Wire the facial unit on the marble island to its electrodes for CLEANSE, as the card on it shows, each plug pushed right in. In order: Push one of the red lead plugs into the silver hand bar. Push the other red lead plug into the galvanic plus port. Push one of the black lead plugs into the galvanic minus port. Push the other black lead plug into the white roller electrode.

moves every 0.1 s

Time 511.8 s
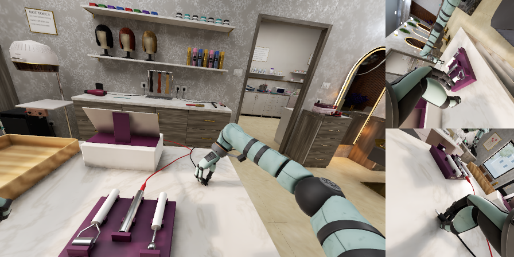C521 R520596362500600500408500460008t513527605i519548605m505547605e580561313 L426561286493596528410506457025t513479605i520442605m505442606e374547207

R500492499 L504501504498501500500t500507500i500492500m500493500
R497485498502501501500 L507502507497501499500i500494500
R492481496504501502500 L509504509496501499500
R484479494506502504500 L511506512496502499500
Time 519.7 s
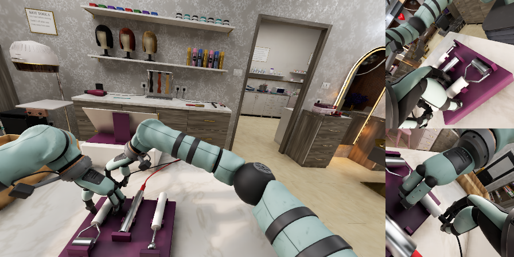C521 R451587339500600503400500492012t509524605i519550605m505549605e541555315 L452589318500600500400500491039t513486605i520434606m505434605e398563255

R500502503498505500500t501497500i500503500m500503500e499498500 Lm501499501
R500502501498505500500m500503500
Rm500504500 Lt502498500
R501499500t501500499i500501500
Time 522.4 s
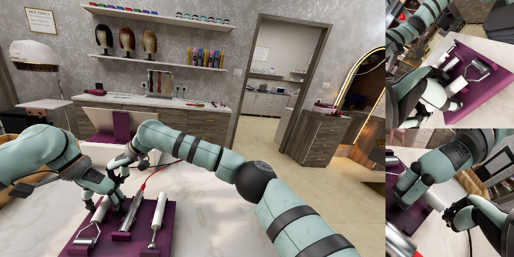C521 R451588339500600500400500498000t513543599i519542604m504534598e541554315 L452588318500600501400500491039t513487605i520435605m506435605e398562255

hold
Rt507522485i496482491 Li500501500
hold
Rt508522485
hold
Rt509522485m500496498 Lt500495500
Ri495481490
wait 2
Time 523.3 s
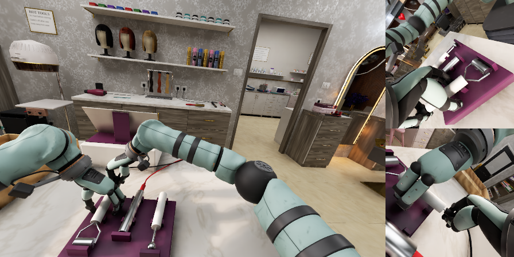C521 R451588339500600500400500498000t514543599i520543605m504533598e541554315 L452588318500600501400500491039t513487605i520435605m506435605e398562255

hold
hold
R501500499 Li499501501
R502501499
R502503499
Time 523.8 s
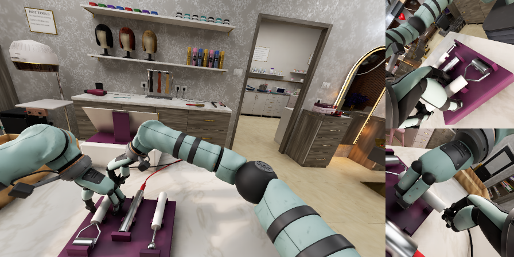C521 R452588339500600500400500498000t514543599i520542605m504533598e542554315 L452588318500600500400500491039t513487605i520435606m506435605e398562255

R502504499 Lt500495499i500501500
R501504499
R500505499
R500505499
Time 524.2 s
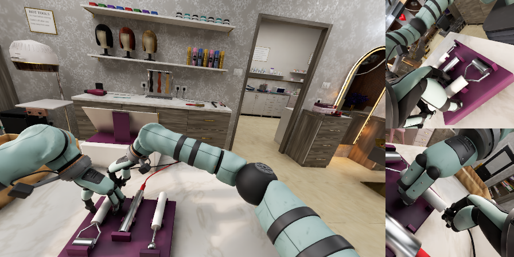C521 R452591339500600500400500498000t514543599i520542605m504533598e542556315 L452588318501600500400501491039t513487604i520435606m506435605e398563255

R500504498
R500504498 Lt500494500
R501503499 Lm500499500
hold
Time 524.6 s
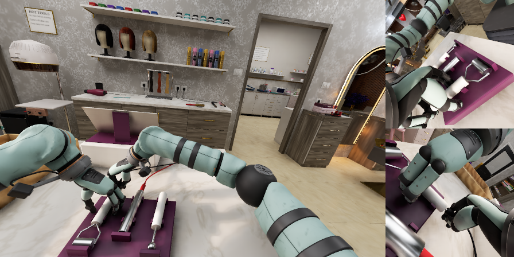C521 R452593339500600500400500498000t514543599i520542605m504533598e543557315 L452588318501600500400501491039t513487604i520435606m506435605e398563255

hold
R500499497
R500499495
R500499494 Li500501500
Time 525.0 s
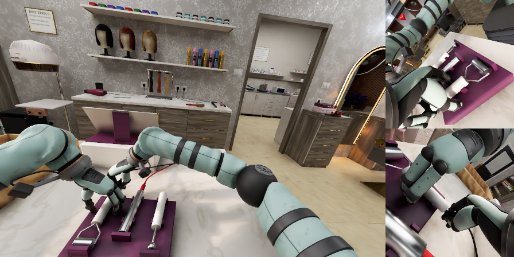C521 R452593338500600500400500498000t513544599i520541604m504532598e543557315 L452588318500600500400500491039t513487605i520435606m506434605e398562255

R500499495
R501499497t508519486i495484491 Lt500494500
R501499498t509519486i494483491 Lm500500501
Rt510519486
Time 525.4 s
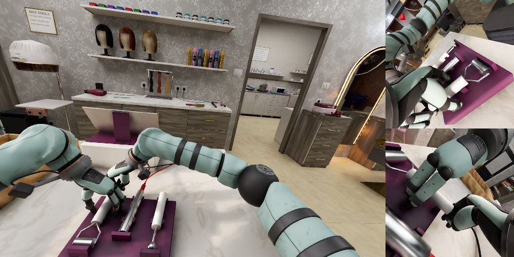C521 R452593337500600500400500498000t513546598i520540604m504532598e544557316 L452588318500600500400500491039t513486605i520434605m506434605e398562255

R500499499 Li501502500
Rt511519486 Li501502499
Rt511519486i494484490 L500499500500500500500t500494499
Rt512519486
Lt500499499i500499500m499500500
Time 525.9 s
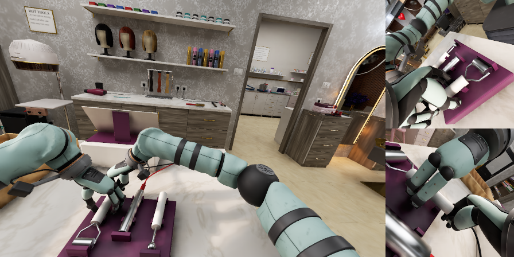C522 R452593336500600500400500498000t514546598i520540604m504532598e544557315 L452588317500600500400500491033t513482604i520437605m506435606e398562254

Rt513518486 Lt500504500m499500500
hold
R501499499t513518486 Lt500504501i500499501
hold
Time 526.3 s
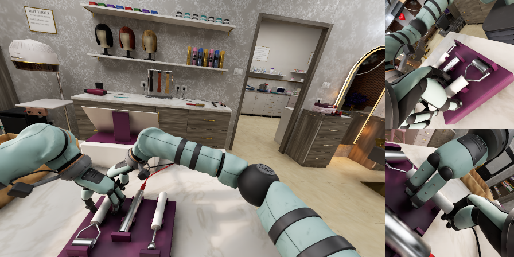C521 R452593336500600500400500498000t515547598i520540604m504531597e544557315 L452588317500600500400500491038t512486604i521435605m505435606e398562254

Rt500483507i499506501m501519508
Rt497468507i502515503m501522508
Rt497461505i501516502m501524506
Ri501512501
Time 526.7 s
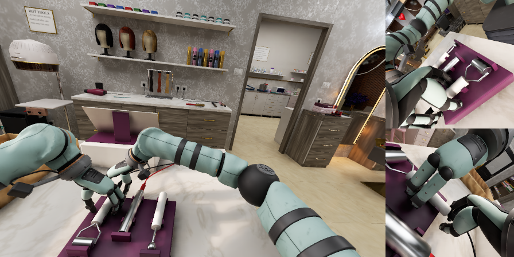C521 R452593336500600500400500498023t512518604i522554606m505553605e544557315 L452588317500600500400500491039t512487605i521435606m505435606e398562254

Rt499492500i499506500
Rt500505500
Rt501509500 Lm501500500
Rt501506500i499500499
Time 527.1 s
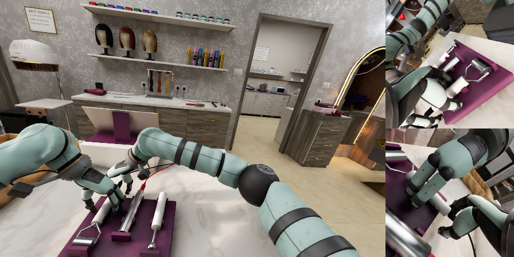C521 R452593336500600500400500498027t512518604i521558606m505558605e544557315 L452588317500600500400500491039t512487605i521435606m505435605e398562254

Lm501500499
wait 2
L501500499i499500500
R500498500 L501501499m499500501
R499496502 L500503499
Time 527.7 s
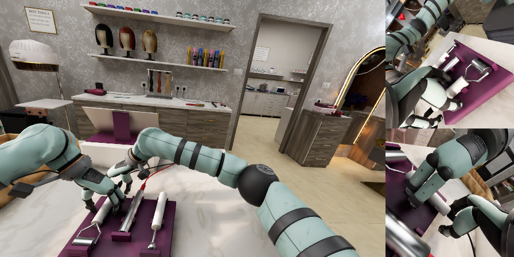C521 R452592337500600500400500498025t512520604i520558605m505558605e544557315 L452588318500600500400500491039t512487605i520435606m506435605e398562255

R499495503 L500504499t501500499
R500494502 L500505499
R500492502 L500506500
R500491502 L500507500t501499500i500499500
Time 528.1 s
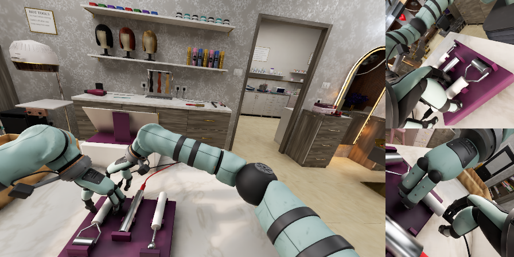C521 R452590338500600500400500498025t512520604i520558605m505558605e542556315 L452589318501600500400501491039t512488604i520436605m505435605e398563255

R500491501
R500493501 Lt502498500m501500500
R500495501
Lt502498501i501499500
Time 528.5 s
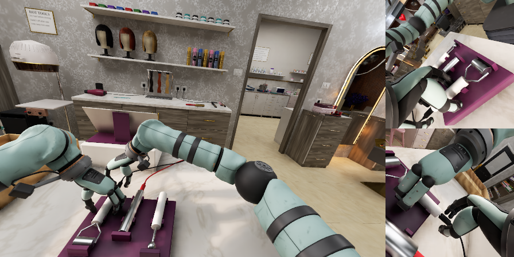C521 R451587339500600500400500498025t512520604i520558605m505558605e542554315 L452589318501600500400501491040t512488604i520435605m506435605e398563255

Lt502497501
L500507499i500499500m500499501
hold
Rt500504500i500495500m500496500
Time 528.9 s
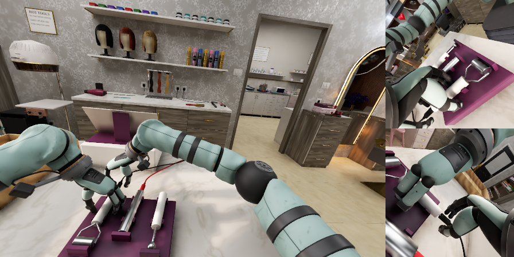C521 R451587339500600500400500498025t512520604i520558605m505558605e542554315 L452589318500600501400500491039t512487605i520435605m506435605e398562255

hold
Ri500495500m500496500 Li500498501
Rt500504500i500494500m500496500 Lt502497500
Ri500495500m500496500
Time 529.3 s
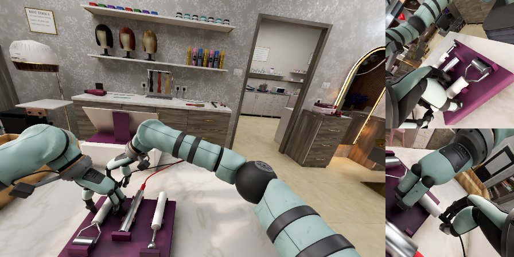C521 R451587339500600500400500498014t512525604i520551606m505553605e542554315 L452588318500600501400500491039t512487605i520435605m505435605e398563255

Rt500503500i500494499m500496500
Rt500503500i500494499m500496500 Lt502497500
Rt500499500i500499499m500496500
Rm500495500
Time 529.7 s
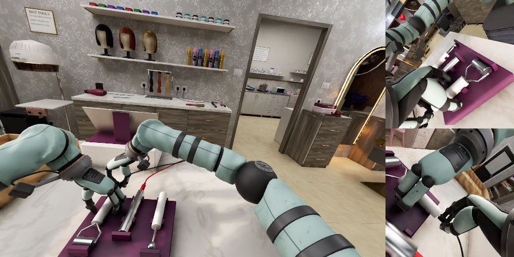C521 R451587339500600500400500498011t513525604i520548605m505548605e542554315 L452588318500600501400500491039t512487605i520435605m505435605e398563255

Rt500501500i499499500m501500500
Rt501514496i499493498m500496497
Rt503527489i497487495m499491494 Lt502496500
Rt504534483i496483492m498486492 Li500498500
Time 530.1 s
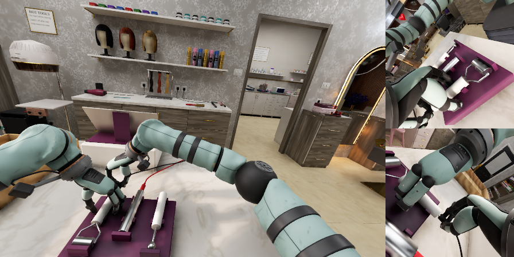C521 R451587339500600500400500498007t513528604i520548605m506547604e542554315 L452588318500600501400500491039t512487605i520435605m505435605e398563255

Rt504532484
Ri495483492m498486492
R502498499
hold
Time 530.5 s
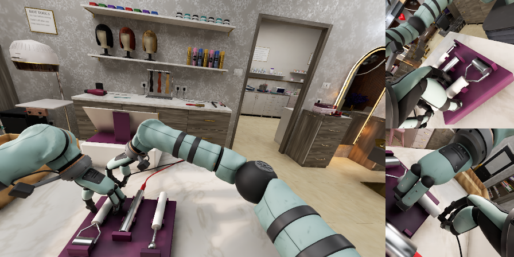C521 R452587339500600500400500498006t513528604i523547605m503546604e542554315 L452588318500600501400500491039t512486605i520435605m505434605e398562255

hold
hold
Lm500500501
hold
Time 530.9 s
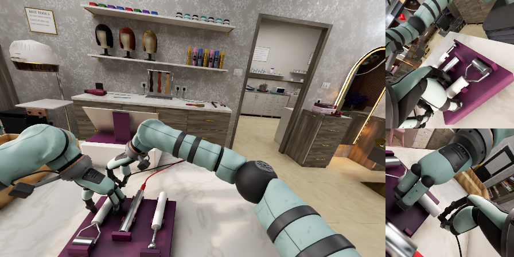C521 R452587339500600500400500498005t513528604i523547605m502546604e542554315 L452588318500600501400500491039t512486605i520435605m505434605e398563255

Rt504531484i493482491m502488494
hold
Lt503497500m500501500
Ri493480490m503487493
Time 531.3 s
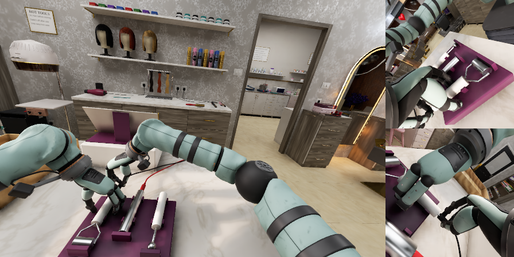C521 R452587339500600501400500498004t513530604i523547605m501546604e542554315 L452588318500600501400500491039t513487605i520435605m505435605e398563255

hold
Ri493477489m502485492
Ri495481491 Li500499500
R500500494499499500500t501521490i496484493m498488492 Lm499500501
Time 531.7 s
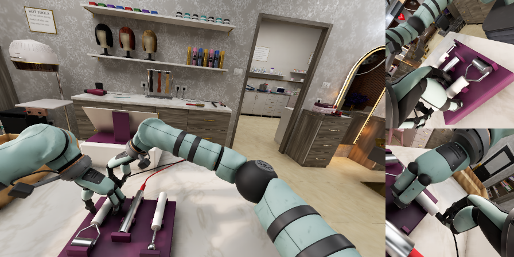C521 R452587340500600501400500498000t514535602i519547606m505546605e542554314 L452588317500600500400500491039t513487605i520435605m506435605e398562255

Rt502516493i498487494m499490494 Lt502496500
Rt501511496i499489496m500493495
R501499499500500500500t500506498i499491497m500495497
Rt500501500i499494498m500498498 Lt502496500
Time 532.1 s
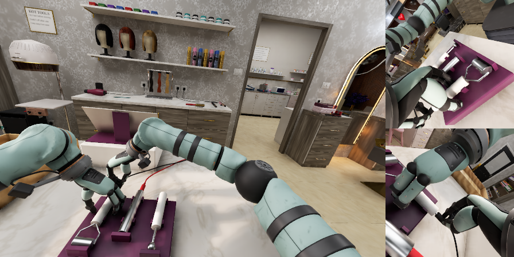C521 R452586340500600501400500499000t514535602i520547606m505545605e542554315 L452588318500600501400500491039t513487605i520435605m505435605e398562255

Rm500499499 Lt502496500
Rt499500500m500499499
R501499500500500500500t500501500
Rm500499500
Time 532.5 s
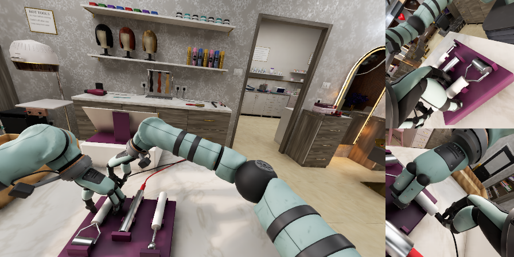C521 R452586340500600501400500499000t514533603i520547605m505544604e542554315 L452588318500600501400500491039t513487605i520435605m505435605e398562255

Lt502495500
Ri499496499
Ri499496499
R501499500m500499500 Li500499501
Lm500500501
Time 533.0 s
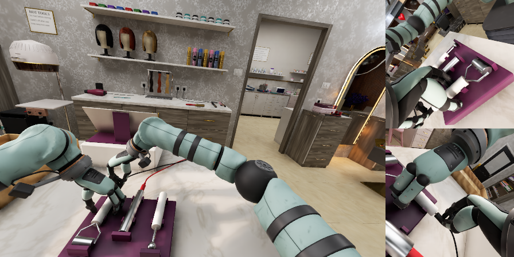C521 R452586341500600501400500499000t514534603i520545605m505544604e541554315 L452589318500600501400500491039t512487605i520435605m505435605e398563255

Rt500502500i499496499
Ri499496499
R501501499t500501500i499497499
R500502496t500497500i500501499m500504500
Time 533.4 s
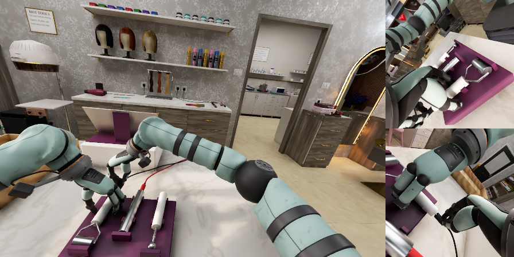C521 R452586340500600501400500499000t513534603i520544605m505543604e542554315 L452588318501600501400501491039t512487605i520435606m505435606e398563255

R500503495499499500500t499492501i500508500m500509501
R500503496t500490501i501511500m501511501 Lm501500500
Rt501490502i501510501 Li500498500
Rt501492501i500505500 Lt503495499
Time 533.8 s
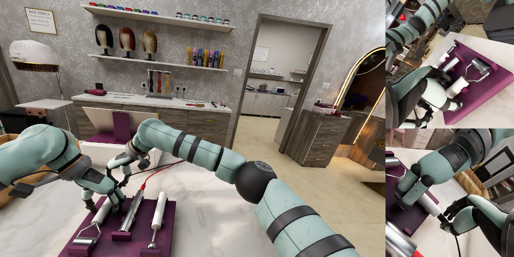C521 R451587339500600500400500498016t513525604i520554605m505554605e542554315 L452588318500600501400501491039t513487605i520435606m505435605e398563255

Rt500497500
Rt499500500
Rt500501500
Rt500501500
hold
R500500499
